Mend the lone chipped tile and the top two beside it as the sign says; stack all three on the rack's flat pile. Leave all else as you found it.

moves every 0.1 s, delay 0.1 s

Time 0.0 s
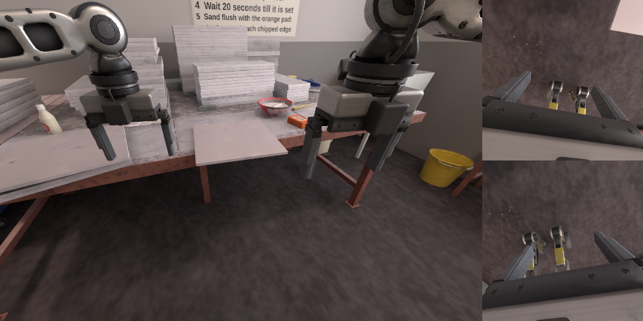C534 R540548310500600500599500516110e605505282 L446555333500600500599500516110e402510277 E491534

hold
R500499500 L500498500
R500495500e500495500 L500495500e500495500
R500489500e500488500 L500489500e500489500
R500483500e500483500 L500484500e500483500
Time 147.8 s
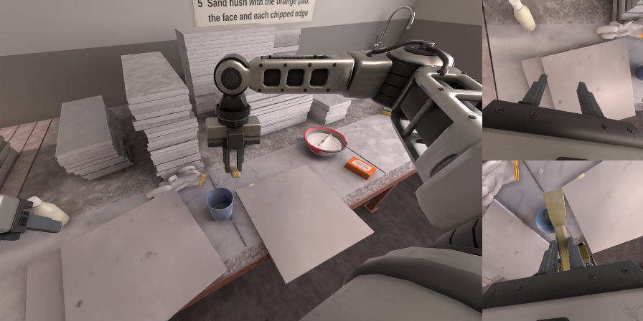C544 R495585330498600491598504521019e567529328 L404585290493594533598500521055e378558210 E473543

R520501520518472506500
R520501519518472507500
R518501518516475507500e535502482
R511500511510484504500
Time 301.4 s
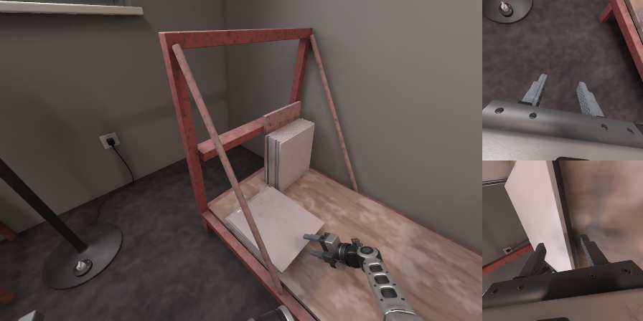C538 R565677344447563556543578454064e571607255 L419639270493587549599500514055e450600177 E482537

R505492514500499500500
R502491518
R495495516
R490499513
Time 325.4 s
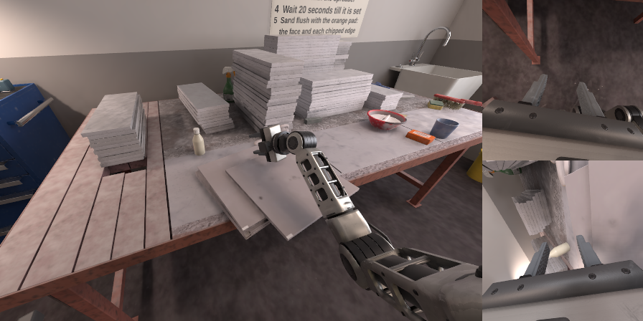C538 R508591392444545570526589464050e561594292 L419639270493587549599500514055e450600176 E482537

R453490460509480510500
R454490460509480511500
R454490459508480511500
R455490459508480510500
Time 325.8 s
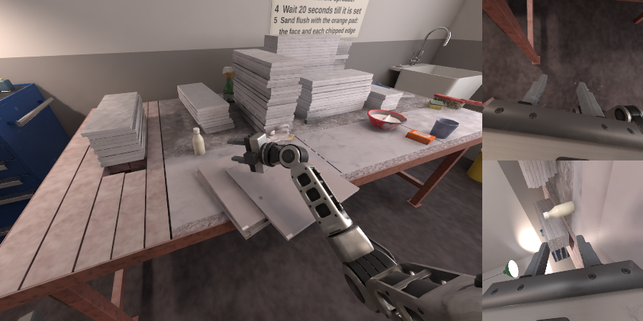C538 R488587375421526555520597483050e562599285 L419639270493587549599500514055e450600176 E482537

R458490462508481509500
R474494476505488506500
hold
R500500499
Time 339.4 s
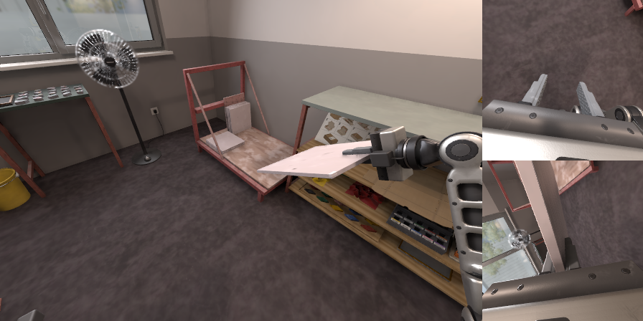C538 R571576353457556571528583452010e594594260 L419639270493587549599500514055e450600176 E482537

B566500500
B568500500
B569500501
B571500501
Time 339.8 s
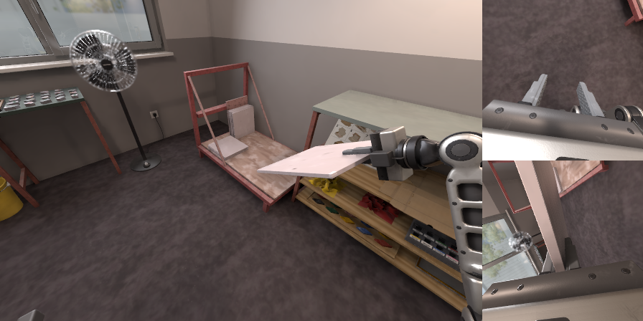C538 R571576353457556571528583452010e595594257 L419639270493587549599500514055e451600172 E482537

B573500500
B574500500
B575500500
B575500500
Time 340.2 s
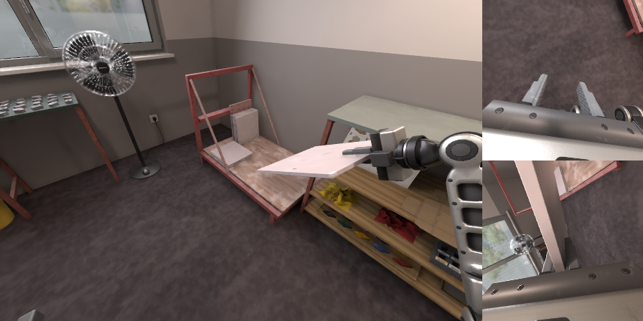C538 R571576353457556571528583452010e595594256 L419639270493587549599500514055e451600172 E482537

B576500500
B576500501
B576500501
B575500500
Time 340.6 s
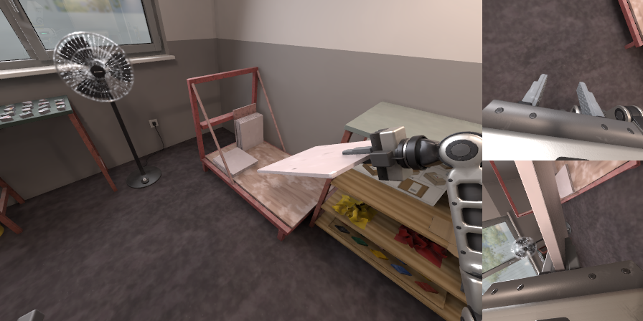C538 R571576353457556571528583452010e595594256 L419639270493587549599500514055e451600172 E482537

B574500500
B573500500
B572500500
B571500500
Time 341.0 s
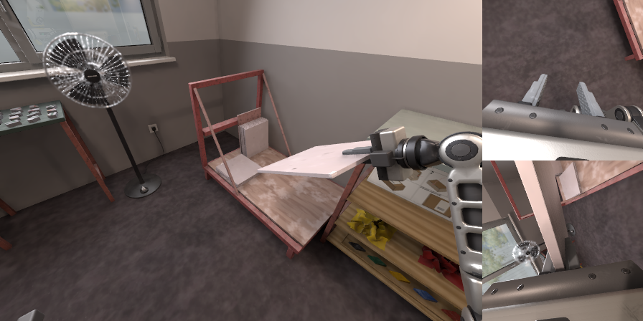C538 R571576353457556571528583452010e595594257 L419639270493587549599500514055e451600172 E482537

B569500501
B567500501
B564500500
B561500500
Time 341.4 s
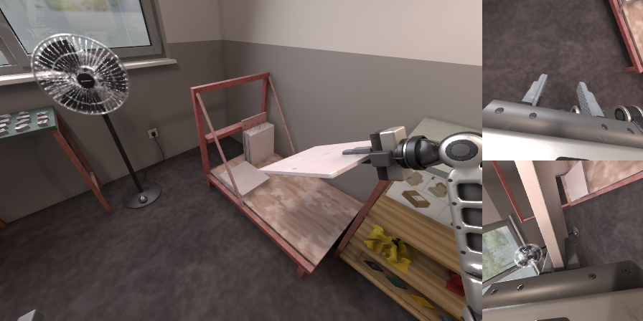C538 R571576353457556571528583452010e595594257 L419639270493587549599500514055e451600173 E482537

B558500500
B556500500
B553500500
B549500500
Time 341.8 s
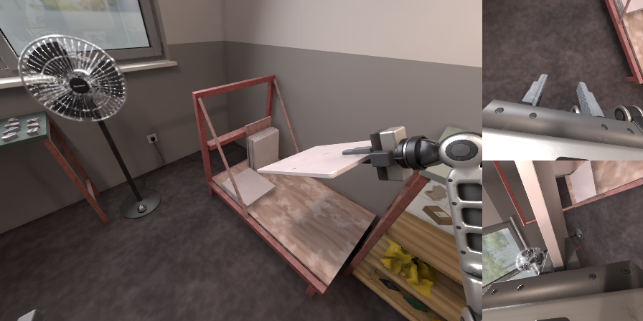C538 R571576353457556571528583452010e594594260 L419639270493587549599500514055e450600176 E482537

B545500500
R499488499 B541500501
B538500501
B534500500
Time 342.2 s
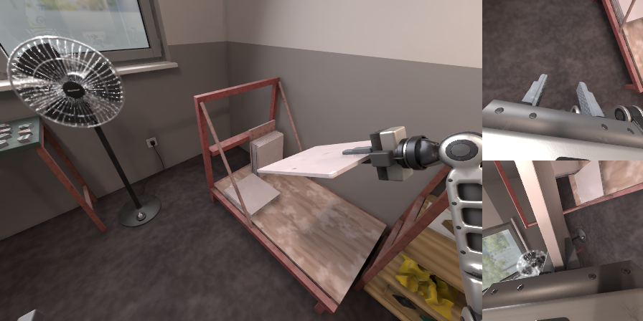C538 R571576353457556571528583452010e594594260 L419639270493587549599500514055e450600176 E482537

B529500500
B525500500
B521500500
B516500500
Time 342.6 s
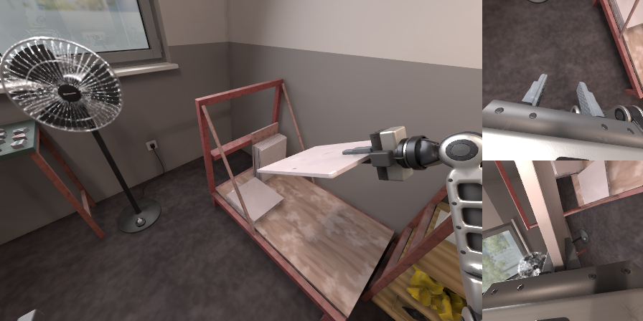C538 R571576353457556571528583452010e595594259 L419639270493587549599500514055e450600175 E482537

B511500500
B507500500
hold
hold
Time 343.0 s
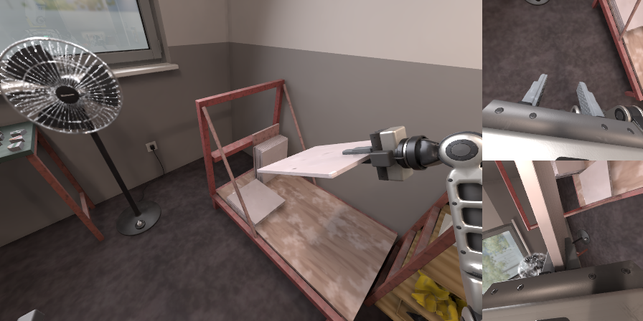C538 R571576353457556571528583452010e594594260 L419639270493587549599500514055e450600176 E482537

hold
hold
hold
R500494497507500504500 B501500499
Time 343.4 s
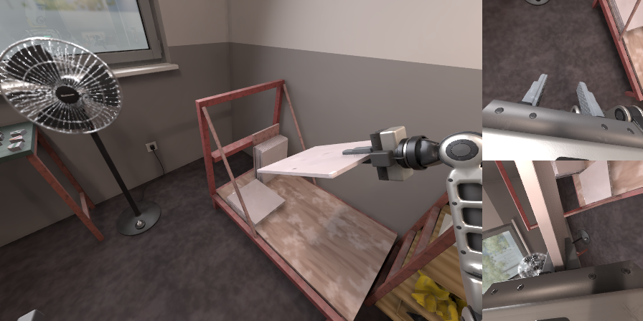C538 R571576353457556571528583452010e594594260 L419639270493587549599500514055e450600176 E482537

B508500494
B521500485
B536499475
R500489503 B548499467
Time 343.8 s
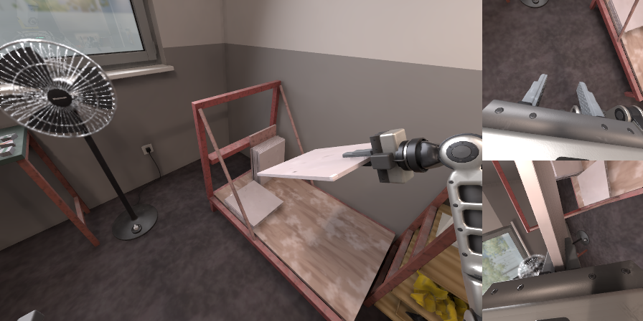C538 R571577352456557570529582451010e594594259 L419639270492587549599500514055e451600174 E482537

B556498461
L500500500 B560498457
B561497456
R499489500507500505500 B559497458
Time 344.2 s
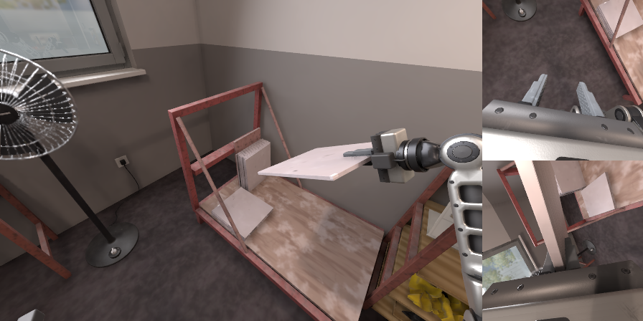C538 R571577352457557570529582451010e595594258 L419639270493587549599500514055e452600172 E482537

R499489499 B554498462
R499489499508500505500 B544499468
B532499477
B519499486
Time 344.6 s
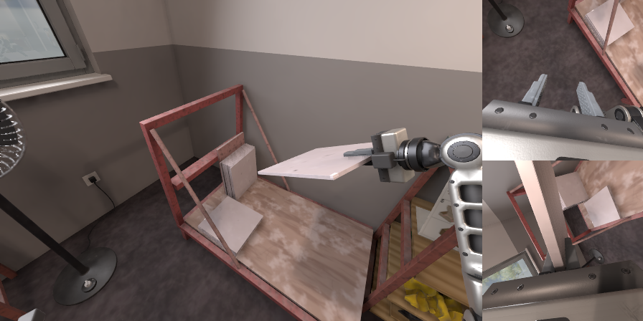C538 R572577352457557570528582451010e595594258 L419639270493587549599500514055e451600174 E482537

R498489499 B508500497
B510500507
R497488499 L499500498 B523501518
B539501526
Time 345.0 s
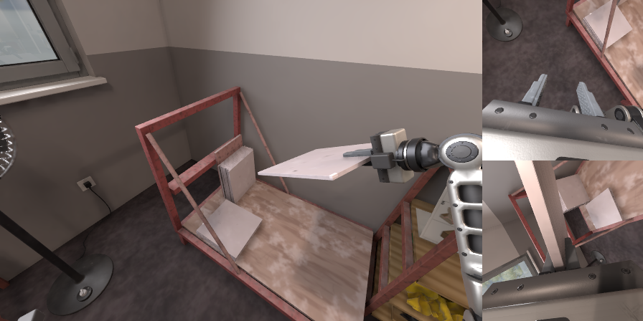C538 R571577352457557570528582451010e595595259 L419639270492587550599501514055e450600176 E482537

R496491504 L498501500 B551502534
B558502538
B560502540
R498488500509499504500 B559502540
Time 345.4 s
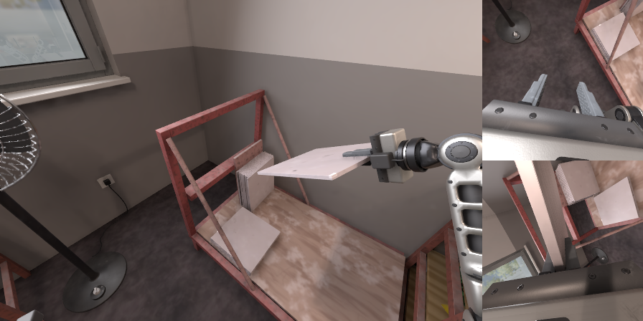C538 R571577352457557570528582451010e594594260 L418639270492587549599501514055e450600176 E482537

B554502537
B546501531
B534501522
R500488498508501503500 B519500513
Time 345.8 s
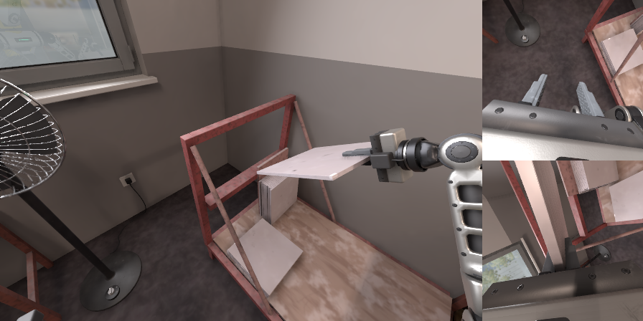C538 R571577352456556570529583452010e595594256 L419639269493587549599500514055e450600174 E482537

R501488497
L501499498
hold
hold
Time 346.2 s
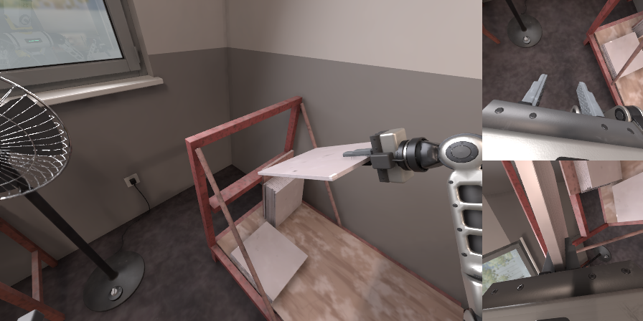C538 R571577352457557570529582451010e594594260 L419639270493587549599500514055e449600176 E482537

hold
R499489500508500505500
hold
hold
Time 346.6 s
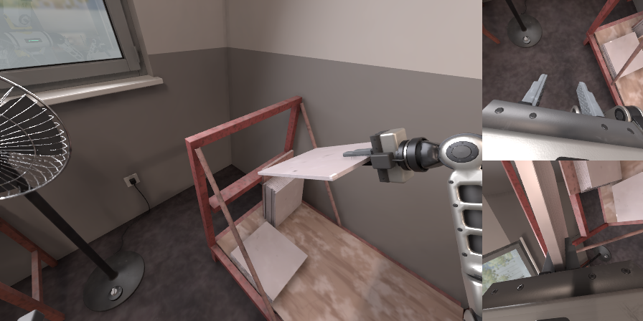C538 R571577352457557570529582451010e594594259 L419639270493587549599500514055e450600176 E482537

R500494497507500504500
R500496497 L500503499
R500499498e503504503 L500507499e500507500
R499499500e503509506 L500511499e500513500
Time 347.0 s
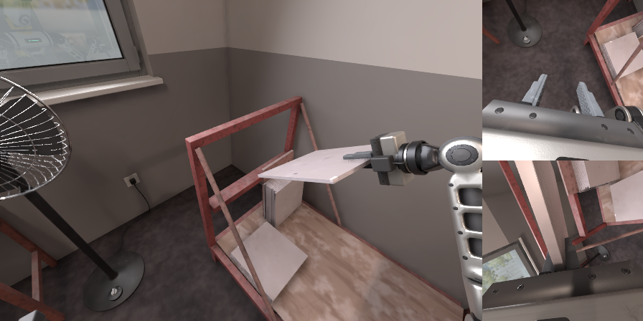C538 R571579351457558570529582450010e594595258 L419640270493587549599500514055e450600176 E482537

R499504500e497516506 L499513499e500515500
R499506499e494519505 L499516499e500516500
R499511499e494523505 L499521499e500519500
R499515499e494526505 L500524499e500522500
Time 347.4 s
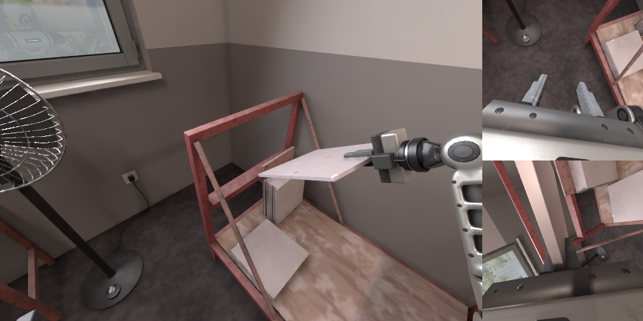C538 R572577351457558569530582450010e596592259 L419639270492587549599500514055e450599176 E482537

R499517500e493527503 L500527500e500522500
R499519500e492528502 L500530500e501522500
R499516499e493527503 L499526499e501522500
R498514499e494526504 L499523499e500522500
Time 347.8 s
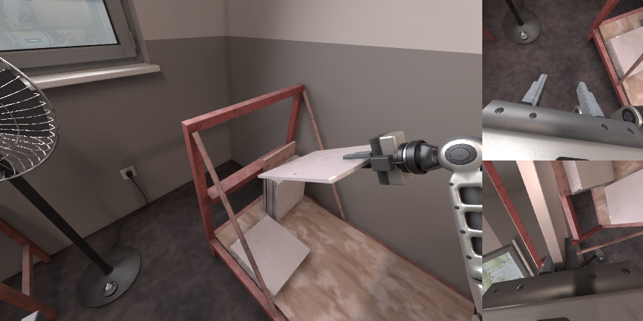C538 R572580351457558569530581450010e596592258 L419641270493587549599500514055e450599176 E482537

R498511499e495525505 L500521499e500522500
R499513499e494526504 L500523499e500522500
R499513499e494526504 L500523499e500522500
R499513499e494525505 L500523499e500522500
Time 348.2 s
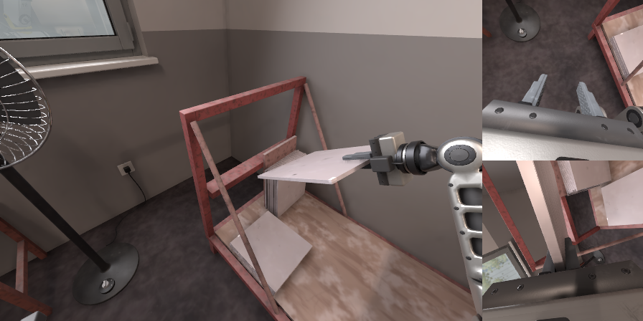C538 R571580351457558569530581450010e595593258 L419641270493587549599500514055e450599176 E482537

R499512500e495525505 L500523500e500522500
R499512500e494525505 L499523500e500522500
R499511500e495525505 L499521500e500522501
R499511499e495525505 L500521499e500522500
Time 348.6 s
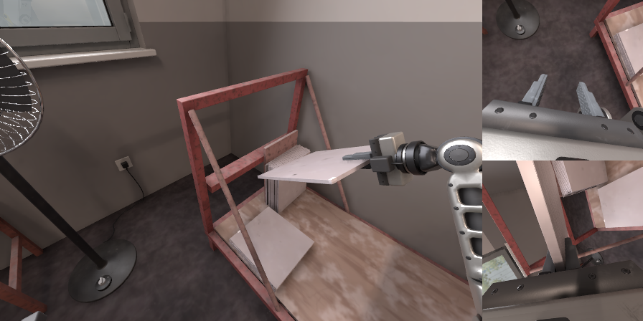C538 R572580351457558569530581450010e595593258 L419641270492587549599500514055e450599176 E482537

R499512499e494525505 L500522499e500522500
R499513499e494526505 L500523499e500522500
R499513500e494525505 L499523500e500522500
R499512500e495525505 L500522500e500522500
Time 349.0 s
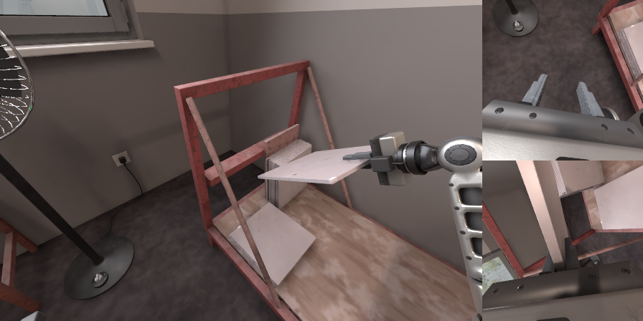C538 R572580351457558569530581450010e596593258 L419641270493587549599500514055e450599176 E482537

R498513500e494526504 L500523500e500522500
R498513499e494526505 L500523499e500522500
R499513499e494526504 L500524499e500522500
R499513499e495525505 L500523500e500522500
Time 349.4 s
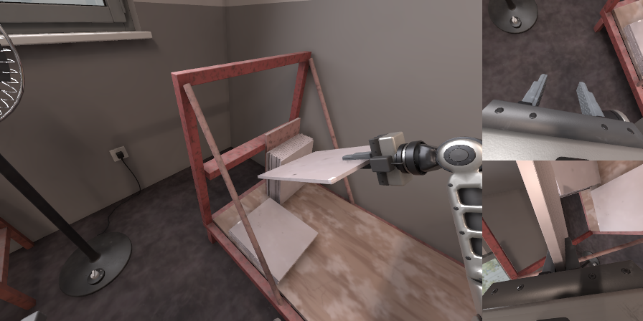C538 R571580351457558569530581450010e595593258 L419641270493587549599500514055e450599176 E482537

R499512500e494525505 L500522500e500522501
R499513500e494526505 L499522500e500522500
R499512500e494525505 L499522500e500522500
R499512500e495525505 L500522500e500522500
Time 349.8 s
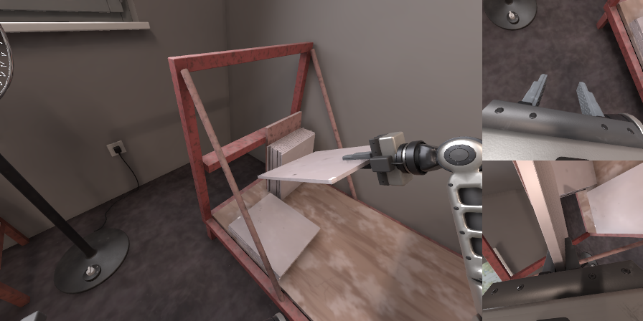C538 R571580351457558569530581450010e596593258 L419641270492587549599500514055e450599176 E482537

R499511500e495525505 L500522500e501522500
R499509500e495524506 L500520499e500522500
R499506500e496523508 L500517499e500522500
R499502500e496519507 L500513500e500517501
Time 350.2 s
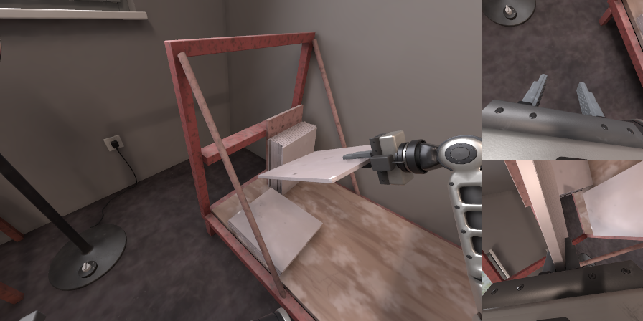C538 R572579351457558569530581450010e596592258 L419640270492587549599501514055e450599176 E482537

R499499500e491514504 L500509500e500509501
R499494500e490508503 L500505500
Re492505502
R499490500e492502502
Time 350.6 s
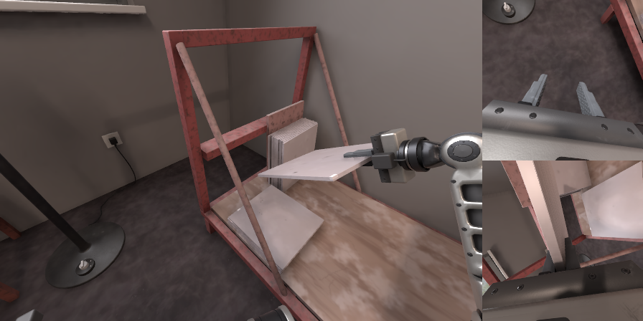C538 R571577351457558569530581450010e596593259 L419638270493587549599500514055e450600176 E482537

Re493502502
Re492502502
Re493502502
Re493502502
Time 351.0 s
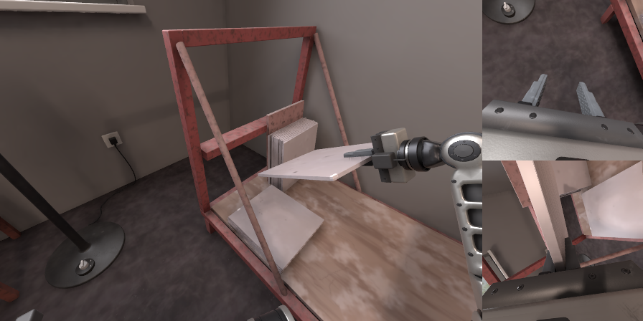C538 R571577351457558569530581450010e596593259 L419638270493587549599500514055e450600176 E482537

Re493502502
R496497502509499504500e489503501
R489516508508496504500e484507499
R482535513507493504500e481510498
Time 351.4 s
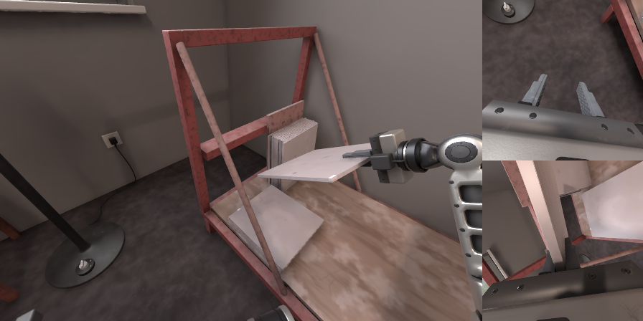C538 R571579352457558569531582451010e596594259 L419638270493587549599500514055e450600176 E482537

R479542515506491504500e481509500
R479539515507491504500e482507504
R479538515507492504500e482507507
R481531512507494504500e484507507
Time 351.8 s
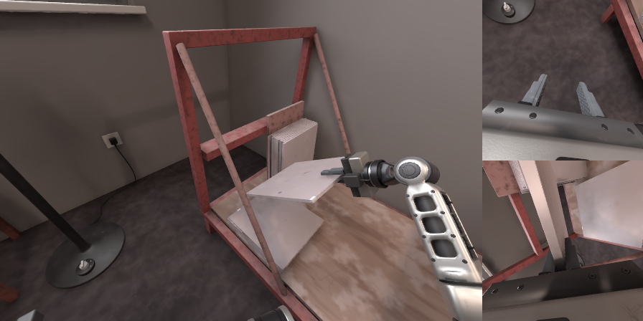C538 R563601358449560562539580455010e591597258 L419639270492587549599500514055e450600176 E482537

R489512506507497505500e489505506
R496492503e493503504
Re495502502
Re494502501
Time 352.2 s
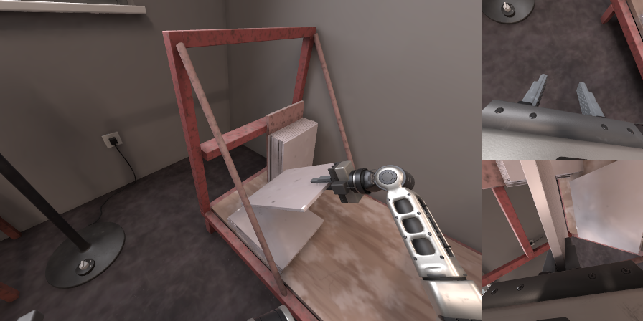C538 R559610361447561559542579456010e588599260 L419639270493587549599500514055e450600176 E482537

Re495502502
Re495501503
R495494502e493502502
R489508504e487506501
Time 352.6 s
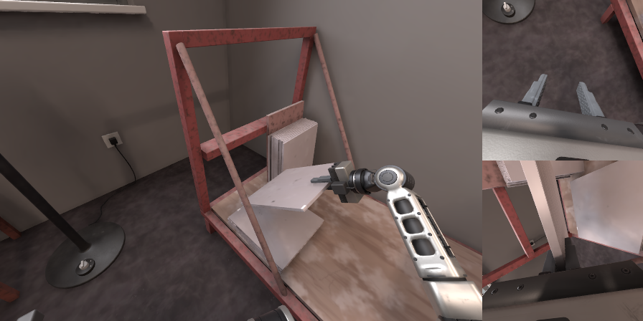C538 R559610361447561559542579456010e588599260 L419639270493587549599500514055e450600176 E482537

R484521505e481509501
R482525506e480509503
R483523506506500507500e482508504
R483521506e482508504
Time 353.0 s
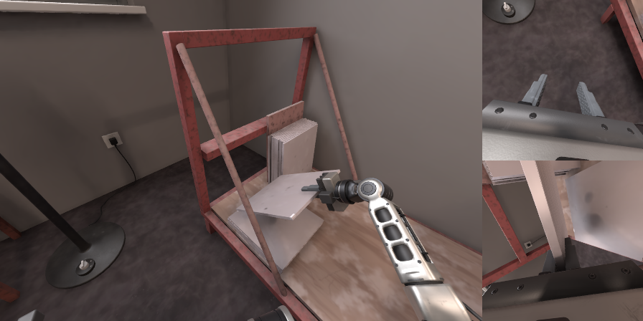C538 R554624363447561559542579456010e583602259 L419639270493587549599500514055e450600176 E482537

R485520504e483507503
R488516502506500505500e487505503
R492516501499500501510e491504501
R495514498499500501505e494503499
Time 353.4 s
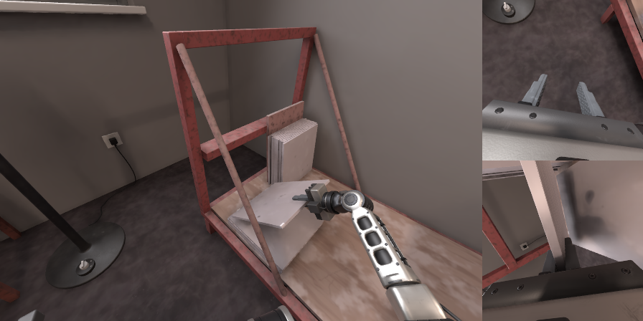C538 R549637364447562558542578454010e577604260 L419639270493587549599500514055e450600176 E482537

R500517492501499503515
R504525487501499502500
R509529485500499501520
R509528487
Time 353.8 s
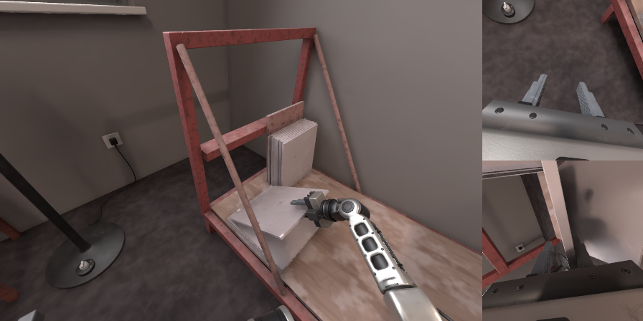C538 R550645362447563557542578453043e576604259 L419639270493587549599500514055e450600176 E482537

R508529488499500500507
R506530490
R505530491499500499508
R504530493
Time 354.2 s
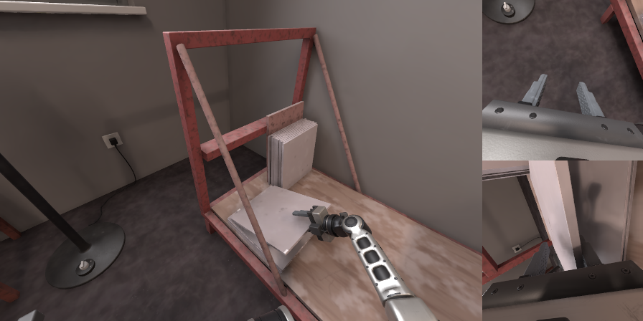C538 R554658358447562557541578454060e575605257 L419639270493587549599500514055e450600176 E482537

R504526492
R506518490
R509509488
R511503487
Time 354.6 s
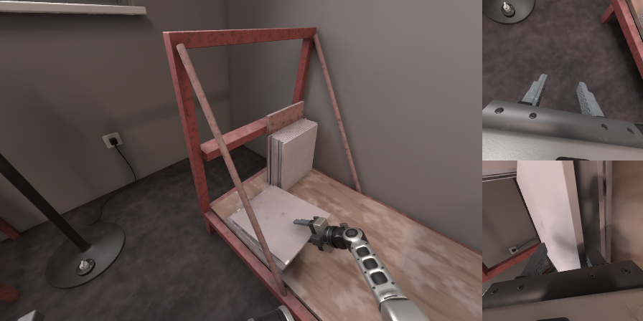C538 R556668354447562558541579454060e573606258 L419639270493587549599500514055e450600176 E482537

R512501487
R511504488
R509507490
R507509491
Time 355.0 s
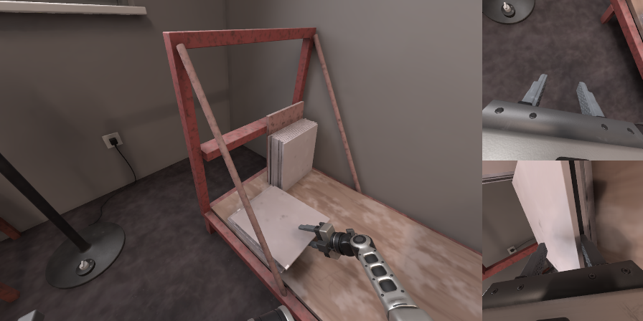C538 R561671350447563557542578453060e574606255 L419639270493587549599500514055e450600176 E482537

R505508493
R506507492
R508504490
R512501486
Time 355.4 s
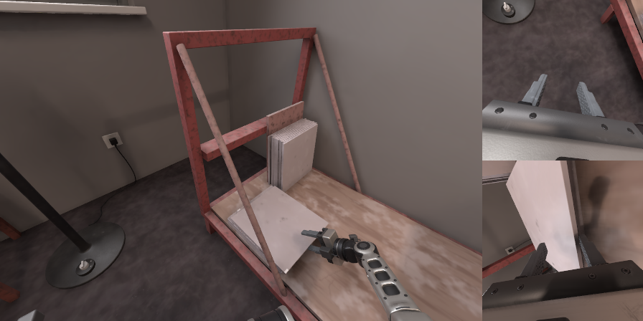C538 R563674347447562557542578454059e575606255 L419639270493587549599500514055e450600176 E482537

R511502485499499500503
R506501491
hold
hold
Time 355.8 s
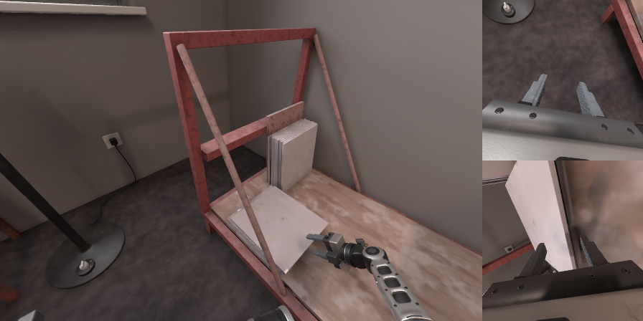C538 R567674343446563557542578454062e577605252 L419639270493587549599500514055e450600176 E482537

hold
hold
hold
R499495506
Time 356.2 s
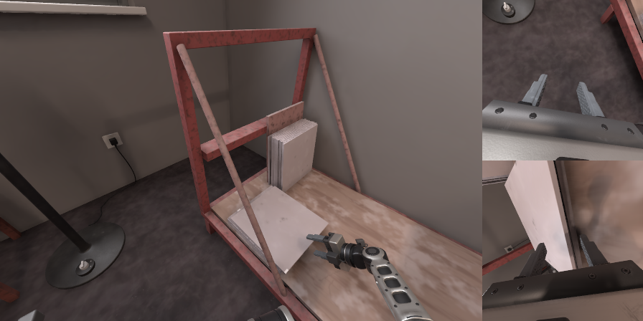C538 R567674343446563556542578453062e577605252 L419639270493587549599500514055e450600176 E482537

R497490512500501499500
R494491514
R491497512
R490499511
